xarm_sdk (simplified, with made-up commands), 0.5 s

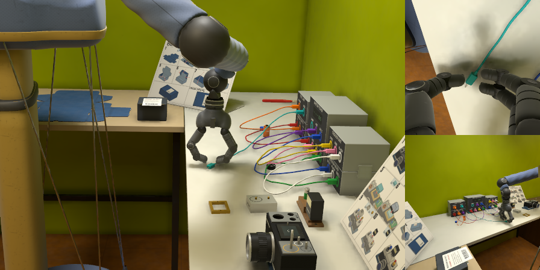R 489 -287 17, -4 -11 -99, 95 -31 0, 27, tips 0 -25 159, 15 24 160, -15 24 160. Base. Camera 89 -1874 640, 21 93 -31, 98 -22 3
arm.set_servo_cartesian([489.4, -287.3, 16.7, -179.8, 6.5, 72.1])
arm.set_gripper_position(149)
arm.move_thumb(0.0, -25.3, 158.5)
arm.move_index(15.2, 23.8, 160.0)
arm.move_middle(-15.2, 23.8, 160.2)
base.move(0.0, 0.0, 0.0)

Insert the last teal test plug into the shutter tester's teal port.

arm.set_servo_cartesian([489.7, -285.9, 1.3, -180.5, 6.4, 71.3])
arm.move_thumb(0.0, -25.4, 158.5)
arm.move_index(15.2, 23.9, 159.9)
arm.move_middle(-15.2, 23.9, 160.1)
